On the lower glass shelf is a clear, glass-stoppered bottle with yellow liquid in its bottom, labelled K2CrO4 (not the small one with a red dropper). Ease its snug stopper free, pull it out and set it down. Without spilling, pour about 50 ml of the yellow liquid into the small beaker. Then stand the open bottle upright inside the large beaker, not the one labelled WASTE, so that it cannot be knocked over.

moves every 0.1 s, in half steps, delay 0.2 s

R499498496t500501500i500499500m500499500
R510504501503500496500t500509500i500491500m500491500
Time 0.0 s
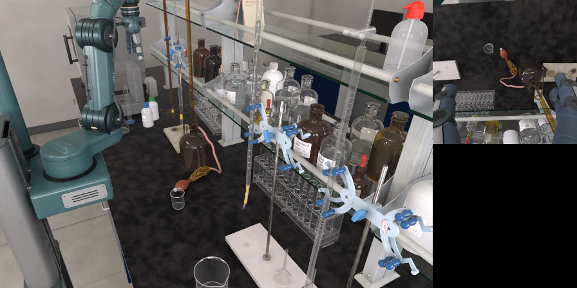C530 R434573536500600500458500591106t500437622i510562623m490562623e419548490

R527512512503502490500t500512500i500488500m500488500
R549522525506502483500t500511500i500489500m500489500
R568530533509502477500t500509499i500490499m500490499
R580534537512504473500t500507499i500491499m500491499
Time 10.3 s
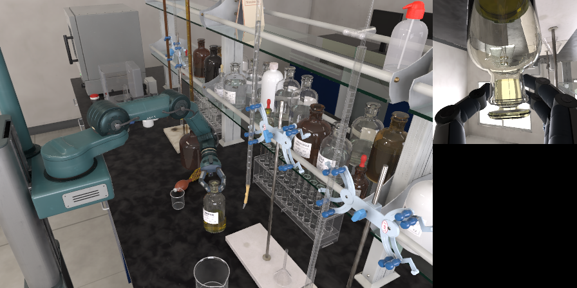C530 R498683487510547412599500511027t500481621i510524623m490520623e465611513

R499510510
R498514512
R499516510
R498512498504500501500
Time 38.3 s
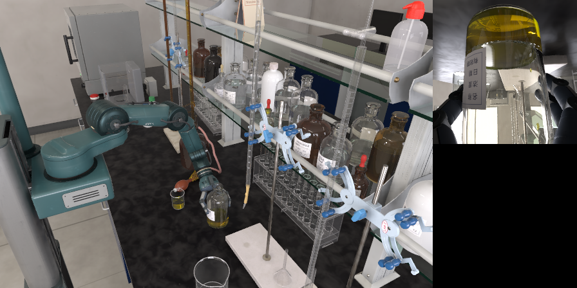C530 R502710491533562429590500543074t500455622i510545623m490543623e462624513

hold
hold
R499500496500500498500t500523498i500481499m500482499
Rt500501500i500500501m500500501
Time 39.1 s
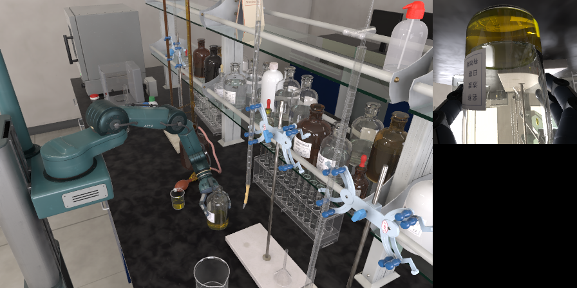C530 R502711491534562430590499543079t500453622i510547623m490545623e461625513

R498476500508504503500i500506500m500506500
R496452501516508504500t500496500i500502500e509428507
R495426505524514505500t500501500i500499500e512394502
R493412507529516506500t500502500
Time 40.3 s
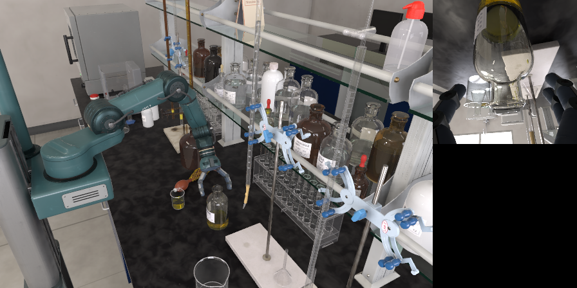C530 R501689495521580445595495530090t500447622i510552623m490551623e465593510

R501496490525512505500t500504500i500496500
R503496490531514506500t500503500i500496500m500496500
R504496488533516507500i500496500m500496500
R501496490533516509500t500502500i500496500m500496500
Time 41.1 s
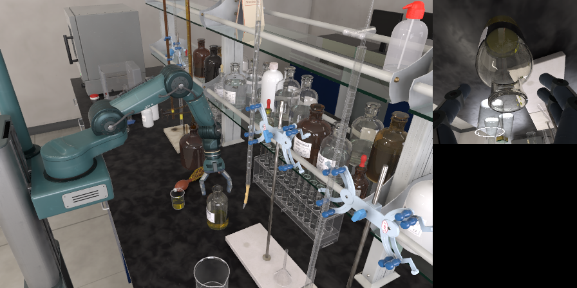C530 R501689493507597476599496510076t500453622i510544623m490544623e471583494

R501496490527512506500t500503500i500495500m500495500
R501496492522510505500t500503500i500495500m500495500
R501498496512506502500t500504500i500495500m500495500
Rt500504500i500495500m500495500
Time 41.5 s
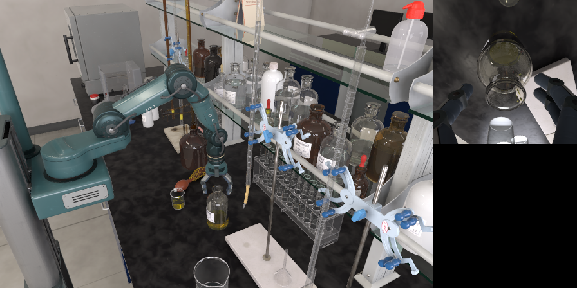C530 R502688491501600497600499499068t500457622i510539623m490539623e475580485

Rt500504500i500495500m500495500
Rt500503500i500495500m500495500
Rt500503500i500495500m500495500
Rt500503500i500495500m500495500
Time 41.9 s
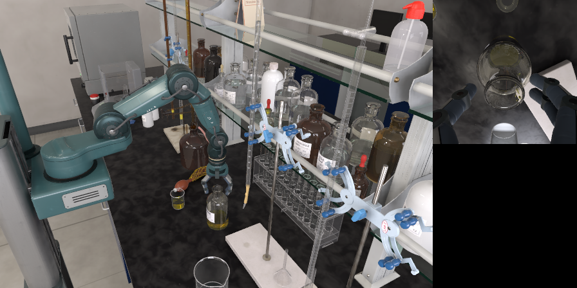C530 R502688491500600500600500497058t500461622i510533623m490534623e475580484

Rt500504500i500495500m500495500
Rt500504500i500495500m500495500
R498498498t500505500i500495500m500495500
Rt500505500i500495500m500495500
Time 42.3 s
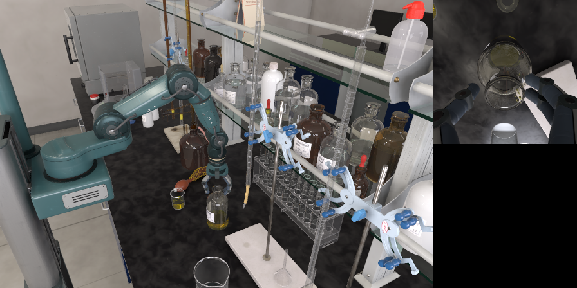C530 R502688491500600500600500497050t500464622i510528623m490528623e475580484

Rt500505500i500495500m500495500
Rt500505500i500495500m500494500
Rt500505500i500495500m500494500
Rt500505500i500499500m500494500
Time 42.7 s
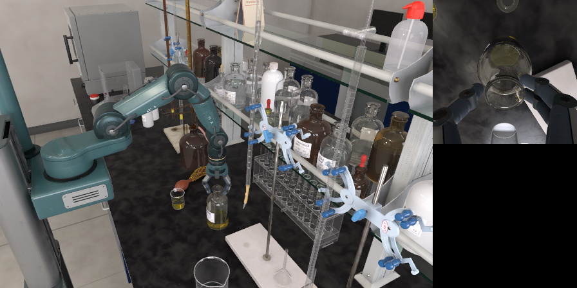C530 R502688491500600500600500497039t500470622i510523623m490523623e475580484

Rt500505500m500494500
Rt500506500m500500499
Rt500513496i500488496m500489496
Rt500525489i500477491m500478490
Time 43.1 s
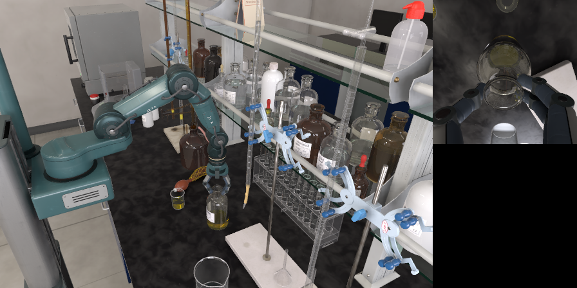C530 R502688491500600500600500497032t500474623i510522624m490519624e475580484

R499490496t500534481i500469486m500469485
R499472496t500533482m500471486
R498454488502504500500t500533482
R495442475502508500500
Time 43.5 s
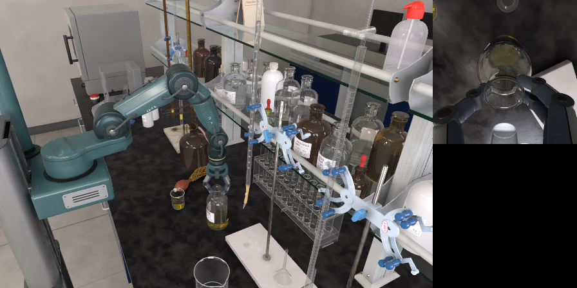C530 R502687491500600500600500497027t500477622i510520623m490518623e474578484

R494436453500512500500
R495442433500518500500
R495452417500526500500
R494456408500528502500
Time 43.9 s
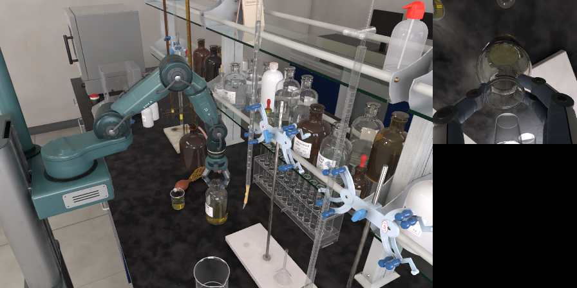C530 R501675485501600500600499491027t500477622i510520623m490518623e470569477

R493456404500530502500
R493456402500530500500
R493456402500530500500
R491456404500530500500
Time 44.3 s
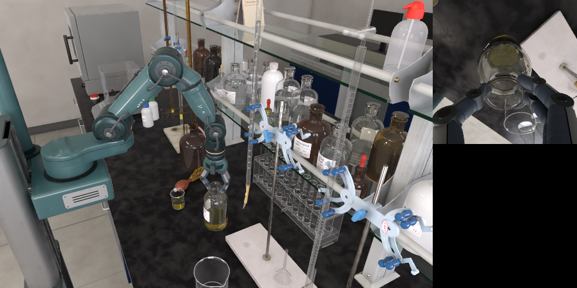C530 R500667466500600500595500470027t500478622i510520623m490518623e466562464

R491456404498530500500
R491460402498530500500
R491468400500530502500
R492478398500530502500
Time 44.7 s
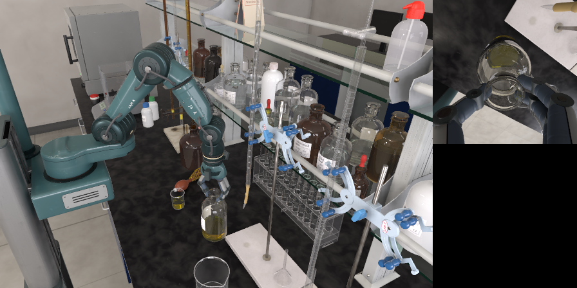C530 R498658445501600500586500450027t500478622i510520623m490518623e460557452

R493490400500528500500
R492500406500526500500
R492504422500522500500
R494504443498516500500
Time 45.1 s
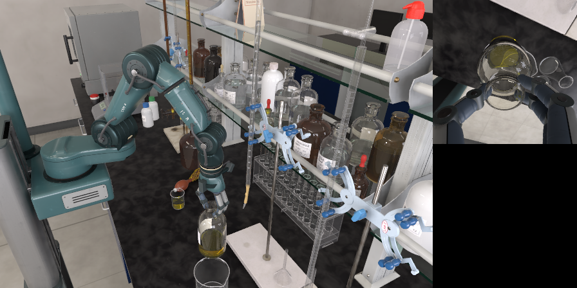C530 R497655424500600501574500432027t500478622i510520623m490518623e460558440

R495502465498510500500
hold
hold
hold
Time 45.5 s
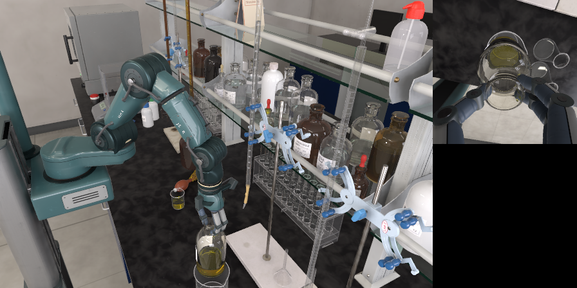C530 R496656413500600500566500425027t500478622i510520623m490518623e461559435

hold
hold
R498494502
R497494504
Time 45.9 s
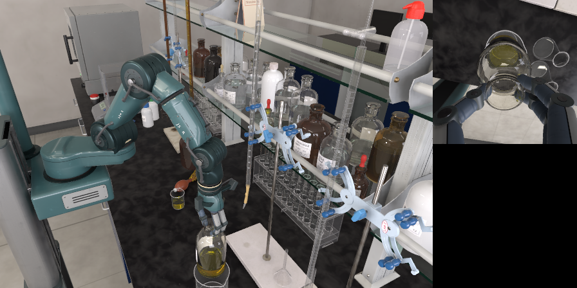C530 R496656413500600500566500425027t500478622i510520623m490518623e460559435

hold
hold
hold
R497504496
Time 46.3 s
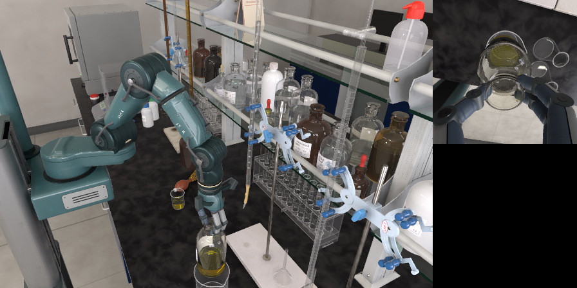C530 R496656414500600500566500425027t500478622i510520623m490518623e460559435

R497510492
R499514492
R499516496
R496518499
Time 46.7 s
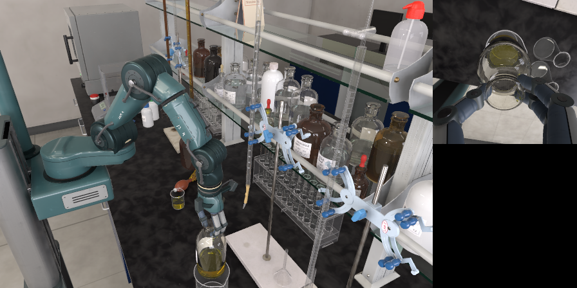C530 R496658413500600500566500425027t500478622i510520623m490518623e462560434

R496518501
R498528502
R498538502
R498546500
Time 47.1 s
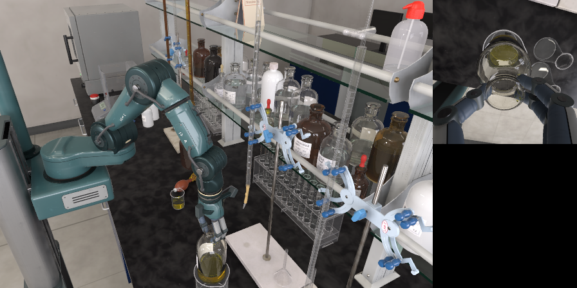C530 R496663412500600500566500425027t500478622i510520623m490518623e464563432

R498552500
R496556499
R496554501
R496546501
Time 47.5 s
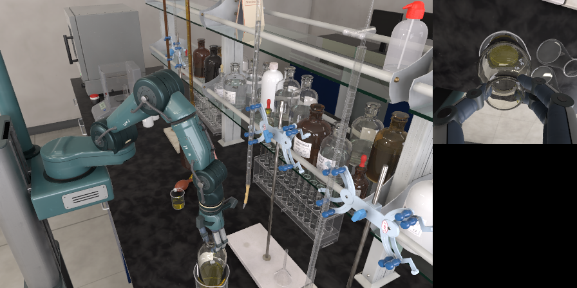C530 R496674412499600500566500425027t500478622i510520623m490518623e470570429

R498540502
R496528501
R496518499
R498506500
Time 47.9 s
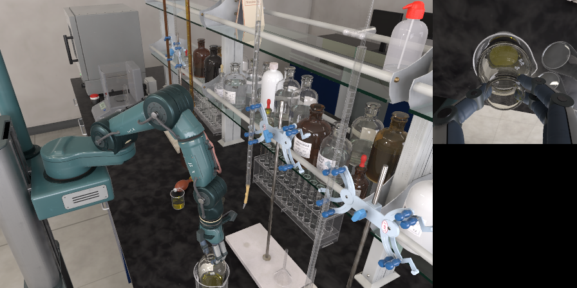C530 R496685412499600500566500425027t500478622i510520623m490518623e474577426

hold
hold
hold
R496500501t500518494i500484495m500485495
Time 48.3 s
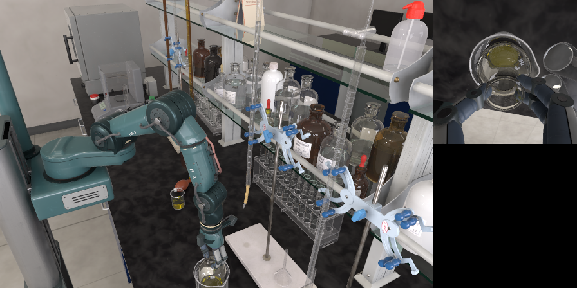C530 R496687412500600500566500425027t500478622i510520623m490518623e474578426

Rt500500499i500499500m500499500
Rt500499500i500501500m500501500
Rt500498500i500503500m500503500
Rt500498500i500504500m500504500
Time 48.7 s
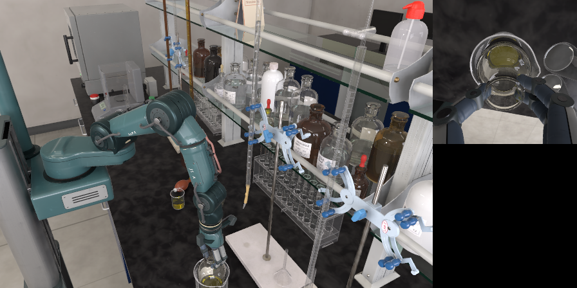C530 R496687412500600500566500425030t500475622i510520623m490518623e474578426

R500494500t500493500i500509500m500511500
R498476500t500483500i500517500m500519500
R498452500t500481500
R496426499t500489500
